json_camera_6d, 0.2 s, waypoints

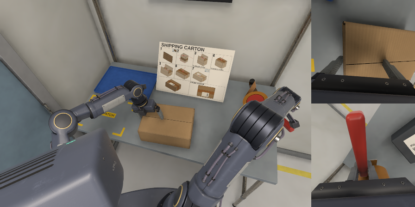R 524 37 893, 33 24 91, -82 55 16, 22. L -23 71 1042, 35 61 72, 91 -4 -41, 110. Base. Camera 1832, -10 -60 -79
{"right": {"position": [0.524, 0.037, 0.893], "rotation": [0.467, 0.800, -0.376, -0.819, 0.552, 0.157], "gripper": 0.022}, "left": {"position": [-0.023, 0.071, 1.042], "rotation": [0.222, -0.795, 0.564, 0.910, -0.038, -0.413], "gripper": 0.110}, "base": [0.000, 0.000, 0.000]}

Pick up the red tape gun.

{"right": {"position": [0.484, -0.011, 0.830], "rotation": [0.765, 0.424, -0.485, -0.417, 0.900, 0.128], "gripper": 0.000}, "left": {"position": [-0.021, 0.073, 1.045], "rotation": [0.213, -0.793, 0.570, 0.918, -0.037, -0.395], "gripper": 0.110}, "base": [0.000, 0.000, 0.000]}
